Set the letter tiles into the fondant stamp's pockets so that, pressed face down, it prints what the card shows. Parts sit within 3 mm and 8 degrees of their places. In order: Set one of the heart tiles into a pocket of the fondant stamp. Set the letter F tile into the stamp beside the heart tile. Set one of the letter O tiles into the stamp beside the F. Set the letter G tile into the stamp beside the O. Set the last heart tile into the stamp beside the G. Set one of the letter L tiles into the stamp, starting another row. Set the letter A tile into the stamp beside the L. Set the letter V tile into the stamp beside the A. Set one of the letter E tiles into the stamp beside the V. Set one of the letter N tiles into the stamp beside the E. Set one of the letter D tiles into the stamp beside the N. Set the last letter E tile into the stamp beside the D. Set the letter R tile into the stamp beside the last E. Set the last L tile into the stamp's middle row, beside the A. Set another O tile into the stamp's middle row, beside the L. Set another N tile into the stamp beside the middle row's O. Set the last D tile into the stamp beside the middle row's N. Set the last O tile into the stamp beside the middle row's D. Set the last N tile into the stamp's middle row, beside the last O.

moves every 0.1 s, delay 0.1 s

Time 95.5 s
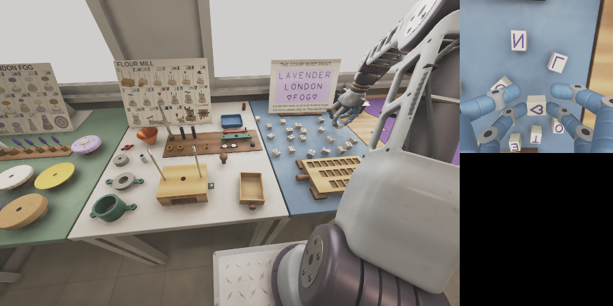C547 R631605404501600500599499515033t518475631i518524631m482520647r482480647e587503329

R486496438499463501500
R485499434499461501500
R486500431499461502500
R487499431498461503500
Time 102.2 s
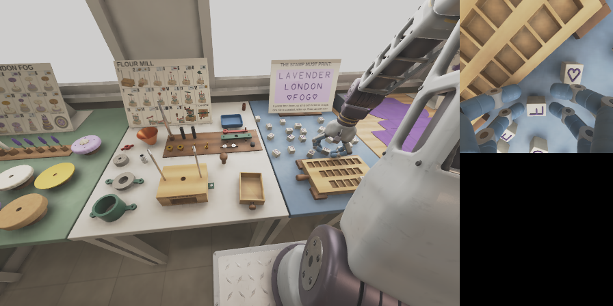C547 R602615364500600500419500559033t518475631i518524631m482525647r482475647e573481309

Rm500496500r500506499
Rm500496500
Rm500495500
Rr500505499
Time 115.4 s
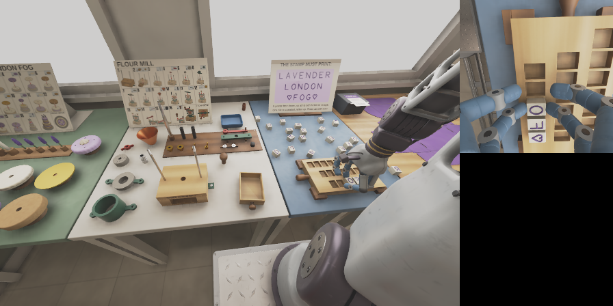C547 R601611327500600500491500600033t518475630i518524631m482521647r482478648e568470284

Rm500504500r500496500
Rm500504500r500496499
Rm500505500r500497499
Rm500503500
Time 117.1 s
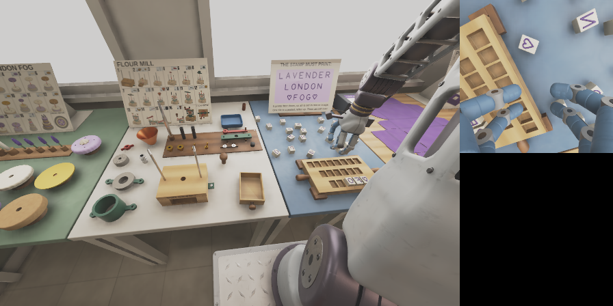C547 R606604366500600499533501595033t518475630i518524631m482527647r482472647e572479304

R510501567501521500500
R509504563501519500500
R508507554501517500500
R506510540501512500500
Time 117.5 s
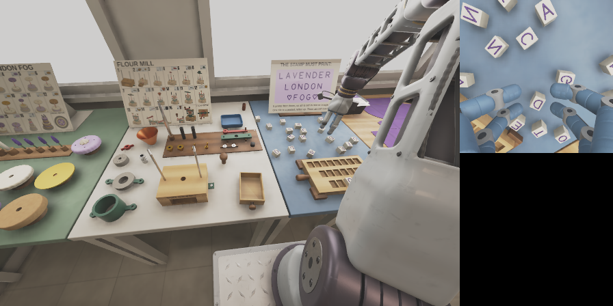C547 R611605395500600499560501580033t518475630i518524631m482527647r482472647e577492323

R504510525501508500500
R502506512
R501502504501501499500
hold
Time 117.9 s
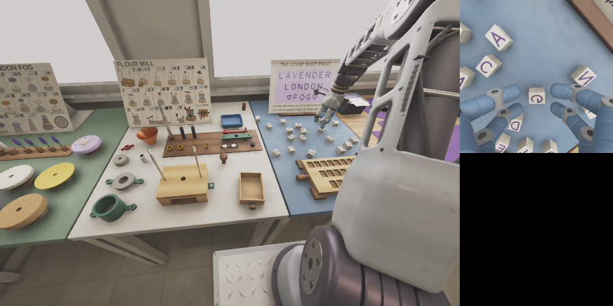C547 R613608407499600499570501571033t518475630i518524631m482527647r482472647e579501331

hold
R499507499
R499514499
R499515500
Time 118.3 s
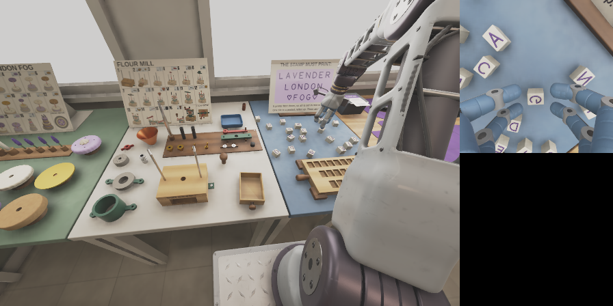C547 R613609408500600500570500571033t518475630i518524631m482527647r482472647e579501332

R500511500
R500508500
R500505500
R500502500
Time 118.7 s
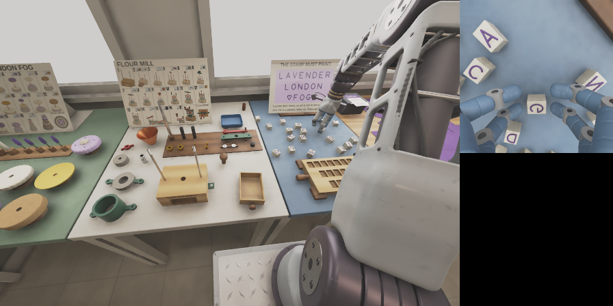C547 R613615407500600500570500571033t518475630i518524631m482527647r482472647e580503333

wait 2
Rm500496500r500503501
hold
Rr500504500
Rm500496500r500505500
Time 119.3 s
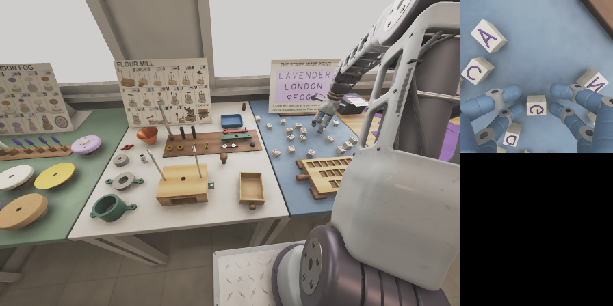C547 R613615407500600500570500571033t518475630i518524631m482524647r482475648e580503333

Rm500496500r500505500
Rm500496500r500505500
Rm500496500r500505499
Rm500495500r500506499
Rm500495499r500507498
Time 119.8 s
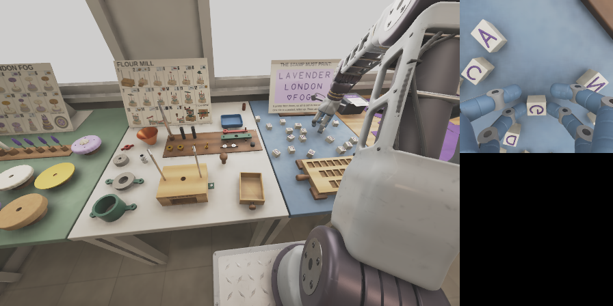C547 R613615407500600500570500571033t518475631i518524631m482521647r482479647e580503333

Rm500494499
Rm500493498r500507498
hold
R500499500
R500490500
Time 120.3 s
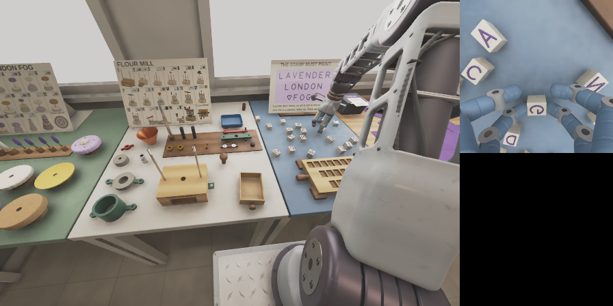C547 R613615407500600500570500571033t518475631i518524631m482520647r482480647e580503333

R500479498500502500500
R499473490500510500500
R498474479500519500500
R496481463500533501500
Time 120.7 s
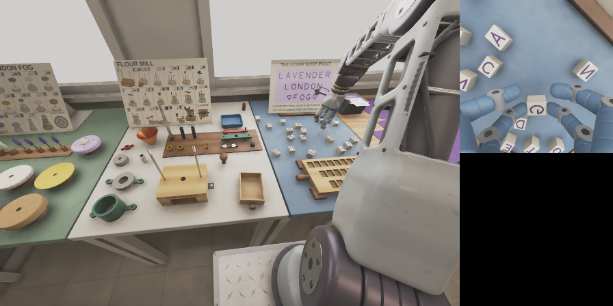C547 R612606404500600500577499563033t518475631i518524631m482520647r482480647e578499330

R495489449499545501500
R495495440498552501500
R495499437498554501500
R495500434497555501500
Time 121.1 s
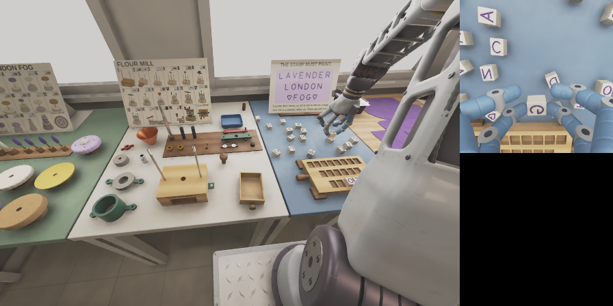C547 R610602382499600500600501500033t518475631i518524631m482520647r482480647e575486315

R495500432496556501500
R494501431494556502500
R493502430493554502500
R493503435491550502500
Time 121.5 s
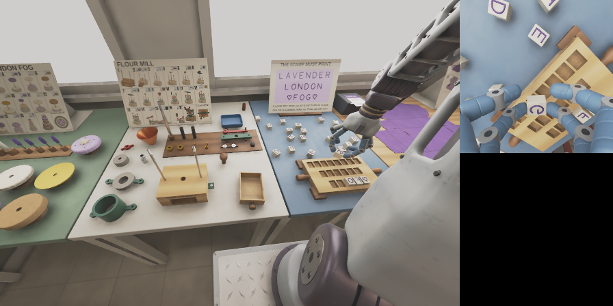C547 R607602352495600496567500425033t518475631i518524631m482520647r482480647e572476298

R493504442490544502500
R494505458491533502500
R496504473494521501500
R498503487496510501500
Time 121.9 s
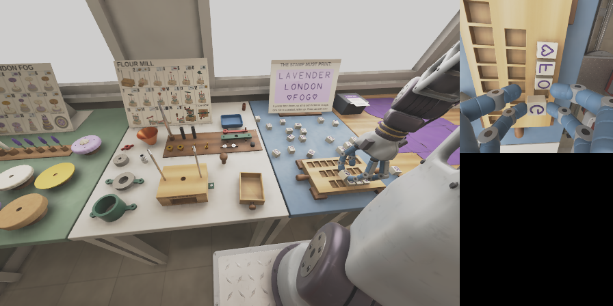C547 R604604329488599489514491401033t518475631i518524631m482520647r482480647e571472287

hold
hold
hold
hold
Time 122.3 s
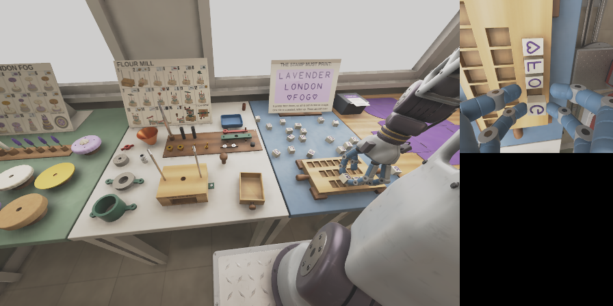C547 R604604327487598488509489401033t518475631i518524631m482520647r482480647e571472287

R501507500
R502513500499500500500
R502512501
R501506501
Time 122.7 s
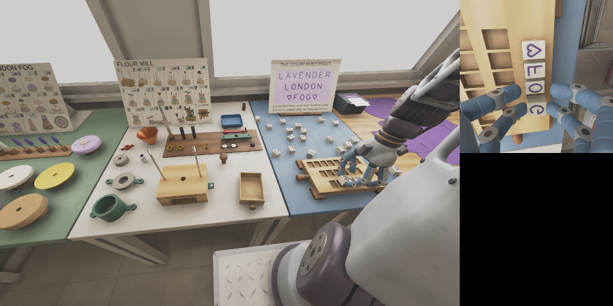C547 R604608327487598487509488401033t518475631i518524631m482520647r482480647e573473289

R501502501
R502501502500500499500
R501502501501500498500
R499502500502500497500
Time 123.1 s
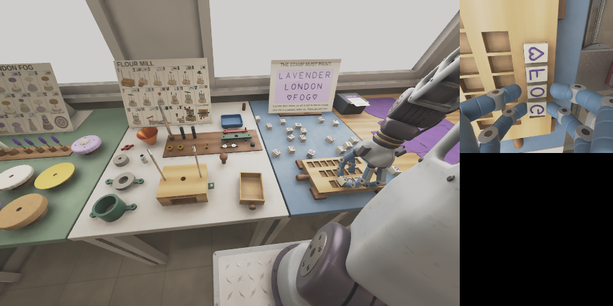C547 R605609328487598487509488401033t518475631i518524631m482521647r482480647e574474291

R498502498505500495500
R497502498507500493500
R497503498507500493500
R498503498506500494500
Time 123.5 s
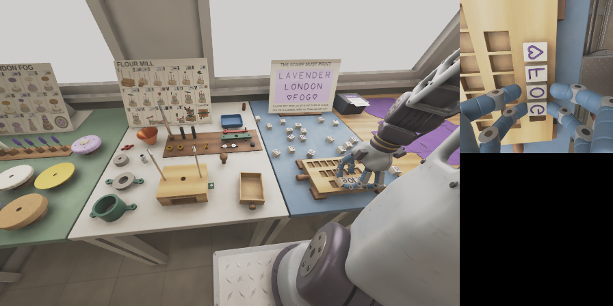C547 R604610327496600494509495401033t518475630i518524631m482521647r482481647e571472288

R499502499
R500501500501500499500
R500501500
Rr500505499
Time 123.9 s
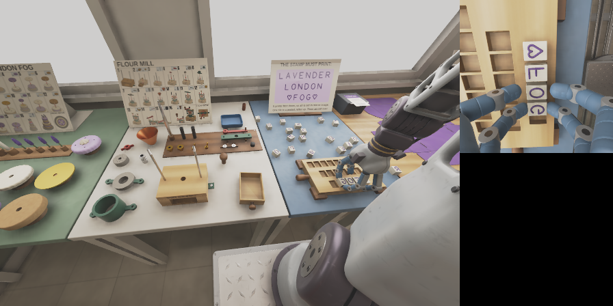C547 R604611327500600499509499400033t518475630i518524631m482521647r482481647e569471286

Rm500504500r500496500
Rr500497499
hold
Rm500504500r500497499
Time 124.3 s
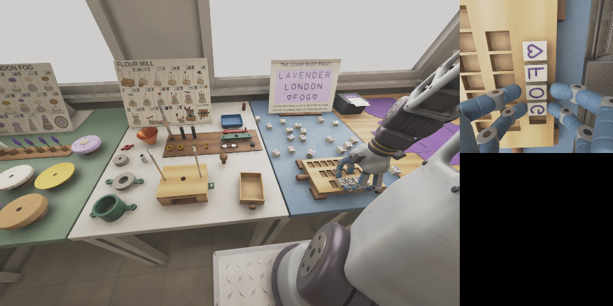C547 R604611327500600499508499400033t518475630i518524631m482523647r482479647e569471286

Rm500505500r500495500
Rm500505500r500494501
Rm500505501r500496501
hold
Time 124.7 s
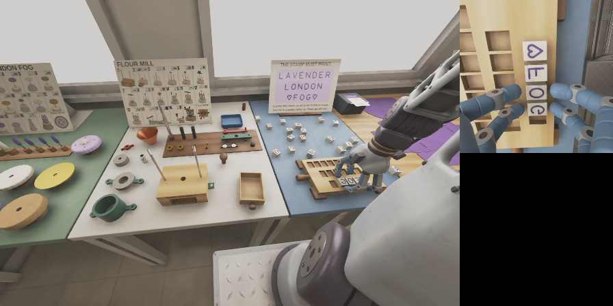C547 R604611327500600498508498400033t518475630i518524631m482527647r482474646e569471286

Rm500500501r500497501
Rm500498500r500496501
Rm500497500
Rr500496501
Rm500497499r500496501
R500499500m500495499
R500491500m500494499
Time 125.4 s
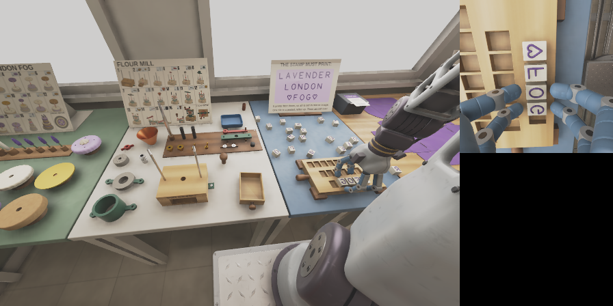C547 R604611327500600499509499400033t518475631i518524631m482528648r482472647e569471286

R500483501500499500500m500497499r500499500
R499484506500492500500m500502499r500502499
R496489513500482500500m500504500
R493495521500470500500m500504500
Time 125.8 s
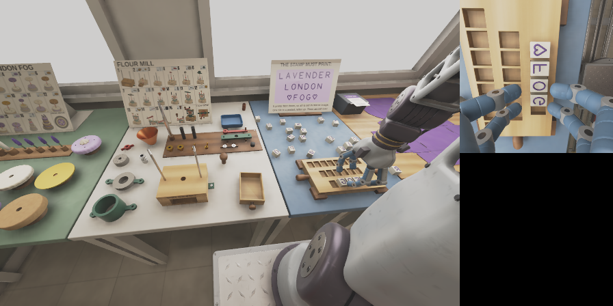C547 R603605329500600499517499401033t518475631i518524631m482524647r482471647e566469282

R491499527500461500500
R489501531500455501500
R487500532501452501500m500501500
R486500531501451501500
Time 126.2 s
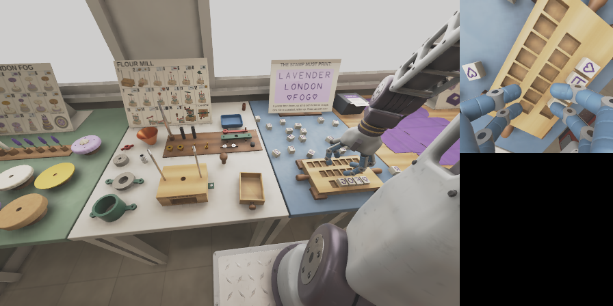C547 R599604341500600498570499429033t518475630i518524631m482527647r482472647e566471287

R485500530501451501500
R484500529501452501500
R484500528501452501500
R484500526501451500500
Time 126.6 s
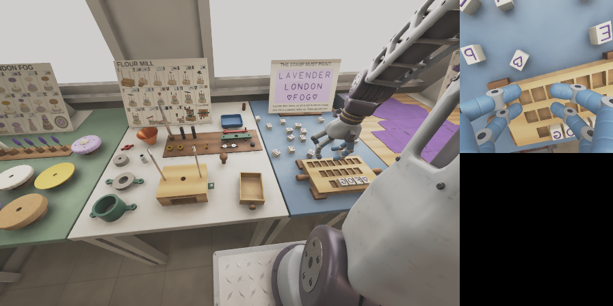C547 R592604354500600499600500495033t518475630i518524631m482528647r482472647e565473294

R485500525501452500500
R487503522500455501500
R488507518500460501500
R491509513501471500500
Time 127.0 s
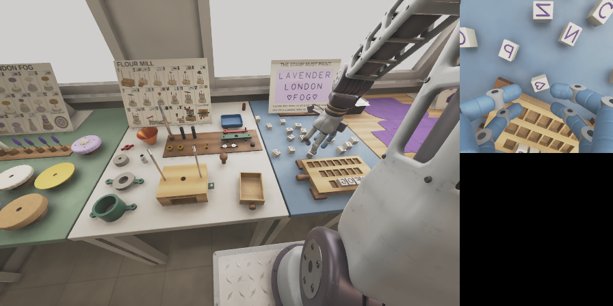C547 R586605364500600499579500561033t518475630i518524631m482528647r482472647e563475301

R495509508501482500500
R498506504500491500500
hold
hold
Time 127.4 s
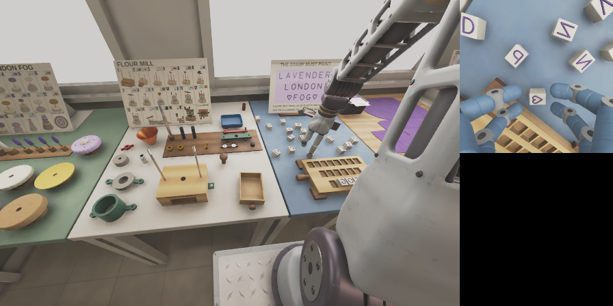C547 R584608367500600500562500578033t518475630i518524631m482528647r482472647e563477305

hold
R501507501
R502514502
R501515501
R500511500
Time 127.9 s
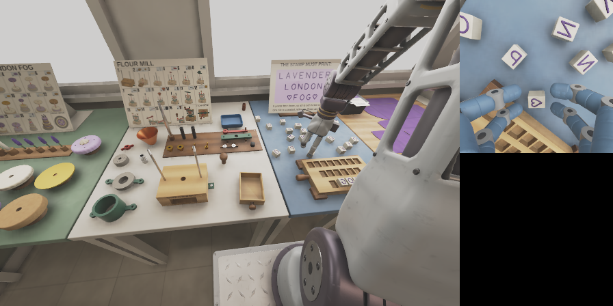C547 R585611368500600500563500578033t518475630i518524631m482528647r482472647e564478308

R500508500
R500505500
hold
hold
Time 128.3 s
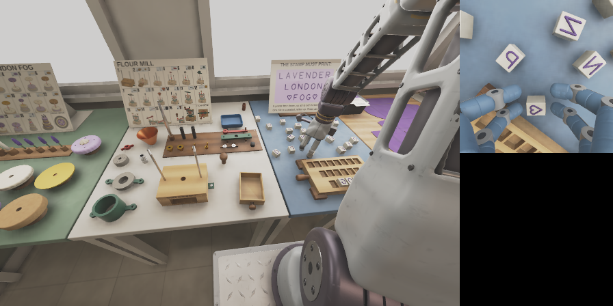C547 R585615368500600500563500578033t518475630i518524631m482528647r482472647e564480310

hold
Rm500496500r500504500
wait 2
Rm500496500r500504500
Rm500496500r500504500
Rm500496500r500504500
Rm500496500r500504500
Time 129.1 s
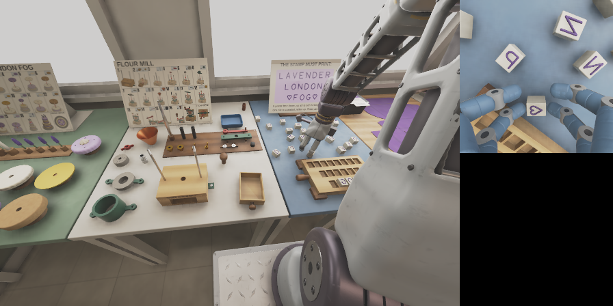C547 R585615368500600500563500578033t518475630i518524631m482522647r482478647e564480310

Rm500496500r500504500
Rm500496500r500505500
Rm500495499r500505499
Rm500494499r500506498
Rr500507498
R500499500m500493498
R500490500
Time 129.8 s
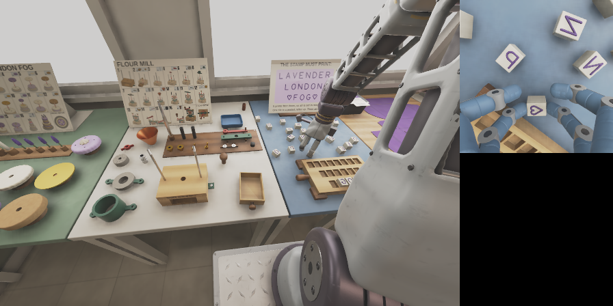C547 R585615368500600500563500578033t518475631i518524631m482520648r482480647e564480310

R501479499500502500500
R502474496500508500500
R503475492500517500500
R505481486500529500500
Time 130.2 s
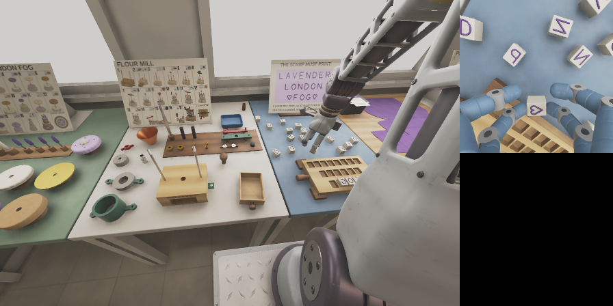C547 R585606367500600500569500572033t518475631i518524631m482520648r482480647e563477305

R508489481500540501500
R510496477500545501500
R511499474499547500500
R511500473498549500500
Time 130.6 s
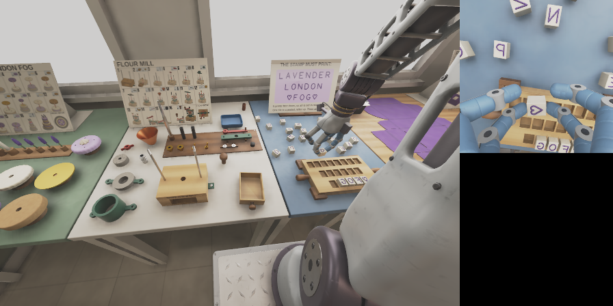C547 R589602358499600500598501520033t518475631i518524631m482520648r482480647e563473296

R511501472497549501500
R511501470497548501500
R510501469496548501500
R510500468494549501500
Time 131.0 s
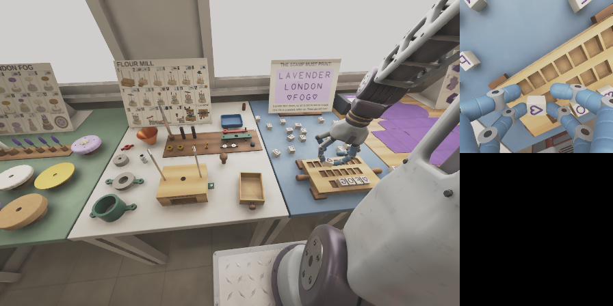C547 R593602345497600498586501449033t518475631i518524631m482520648r482480647e564471290

R509501468493548502500
R507503469492544502500
R506504473492539501500
R504506480493528500500
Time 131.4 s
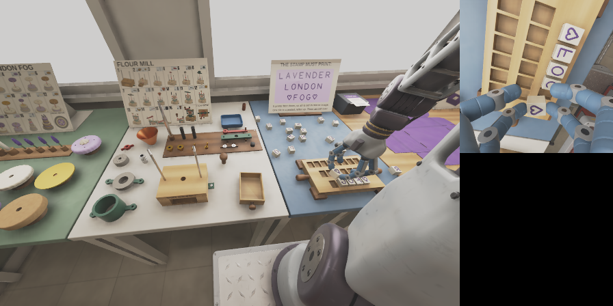C547 R597603331490599492533495406033t518475631i518524631m482520648r482480647e566470285

R502506487495518500500
R501508494497509500500
R500509498
R500506500
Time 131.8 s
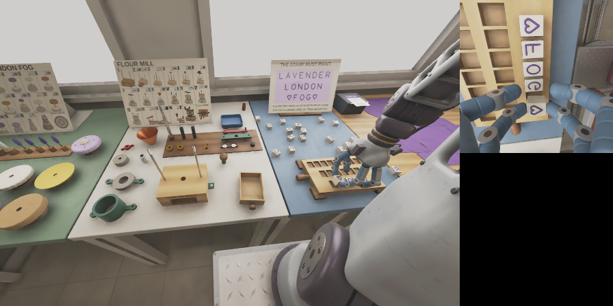C547 R597606326488599488510489401033t518475631i518524631m482520648r482480647e568471286

hold
hold
hold
R500501502499499500500
R501502503499498500500
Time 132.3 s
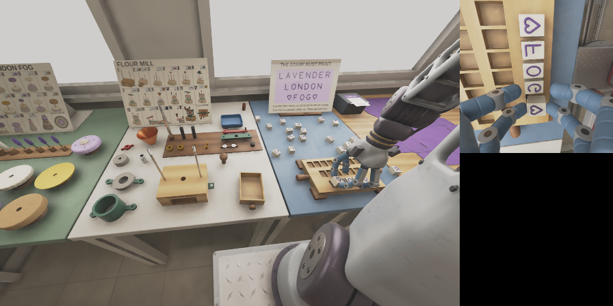C547 R597607326488599488510489401033t518475631i518524631m482520648r482480647e569471287

R501504502499499500500
R500504500
R501503501
R502501502
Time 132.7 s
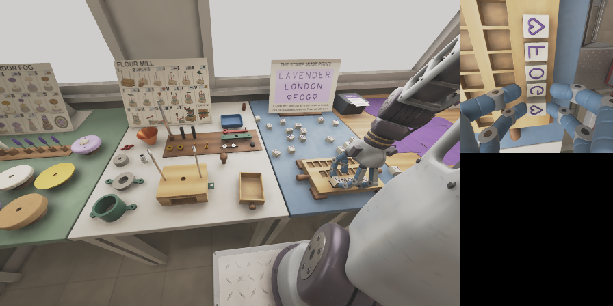C547 R598609327488598486512488401033t518475631i518524631m482520648r482480647e570472289

R501501501501500499500
R499502500503500497500
R498502499505500495500
R497502497507500493500
